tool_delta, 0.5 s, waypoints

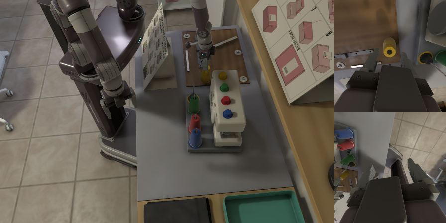R -213 849 578, 0 100 0, -89 0 -45, 94. L 161 1088 1022, 13 99 -4, -30 0 -95, 63. Base. Camera 1226, -4 83 55, 100 5 0

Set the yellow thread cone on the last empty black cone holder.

R500500500 L492499551501500499500 B500500500
